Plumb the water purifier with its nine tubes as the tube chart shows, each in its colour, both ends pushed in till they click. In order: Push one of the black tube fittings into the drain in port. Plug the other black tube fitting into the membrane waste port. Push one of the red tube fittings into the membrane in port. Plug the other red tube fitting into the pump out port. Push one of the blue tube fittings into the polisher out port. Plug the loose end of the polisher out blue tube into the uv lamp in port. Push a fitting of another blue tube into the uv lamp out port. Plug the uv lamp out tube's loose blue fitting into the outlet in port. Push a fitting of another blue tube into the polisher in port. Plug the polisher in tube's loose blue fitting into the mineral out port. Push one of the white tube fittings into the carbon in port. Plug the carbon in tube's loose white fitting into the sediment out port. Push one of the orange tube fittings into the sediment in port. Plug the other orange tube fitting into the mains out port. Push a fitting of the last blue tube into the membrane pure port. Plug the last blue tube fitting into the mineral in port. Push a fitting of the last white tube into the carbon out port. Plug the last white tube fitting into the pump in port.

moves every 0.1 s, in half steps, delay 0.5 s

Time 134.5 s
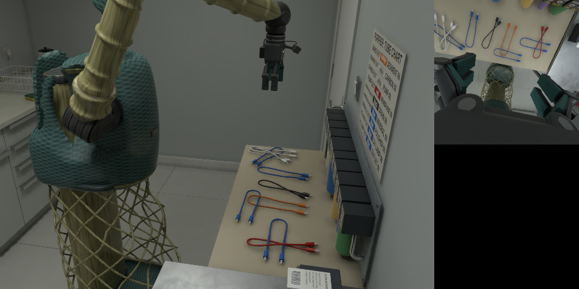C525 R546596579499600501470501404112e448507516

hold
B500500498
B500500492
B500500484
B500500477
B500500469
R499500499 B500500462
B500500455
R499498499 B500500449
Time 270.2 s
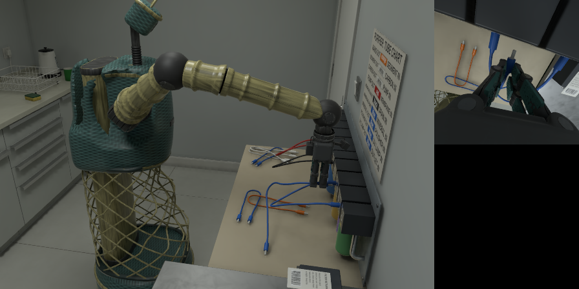C525 R581664527500600500481500402013e465575542

hold
hold
hold
hold
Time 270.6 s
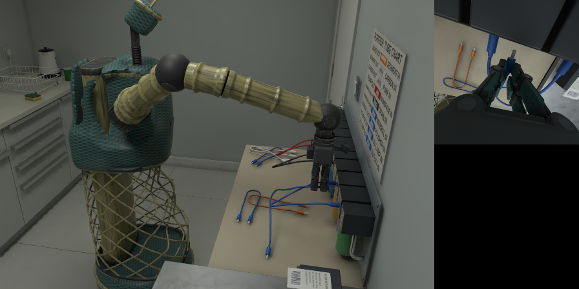C525 R581664527500600500481500402013e465576542

hold
hold
hold
hold
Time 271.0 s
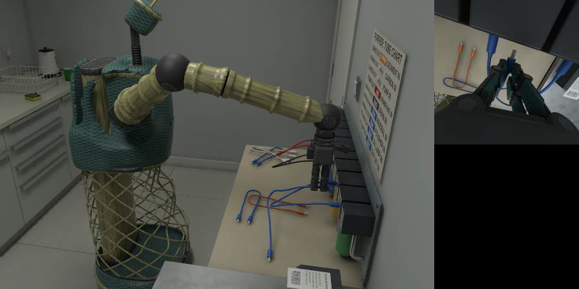C525 R581664527500600500481500402013e465576542

hold
R503498500
R506498497
R507498496
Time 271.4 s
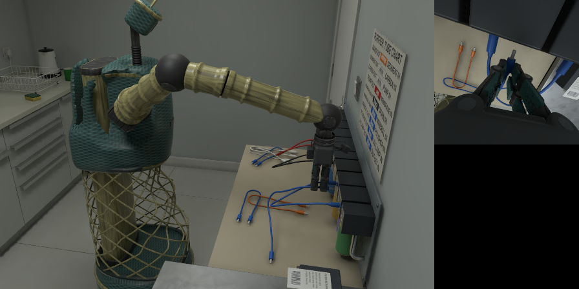C525 R581664527500600500481500402013e465576542

R509498497
R508498500
R508500500e508510500
R513498499e510510502
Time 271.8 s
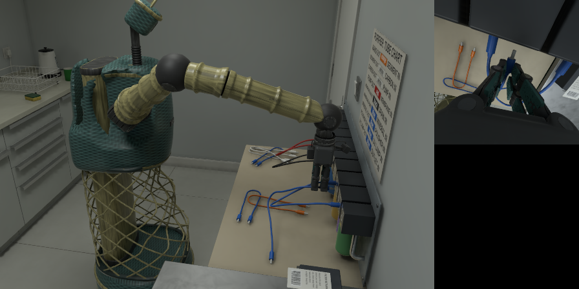C525 R582664527500600500481500402013e466576542

R514498497e513508504
R518498499e517506506
R524498496e520508509
R533498493e525512512
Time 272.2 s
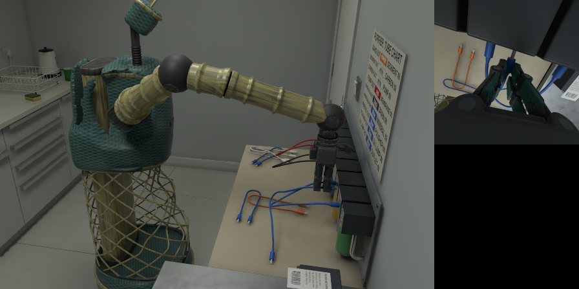C525 R584664526500600500481500402013e467577543

R535498493
R535500493
R527500496
R508500500
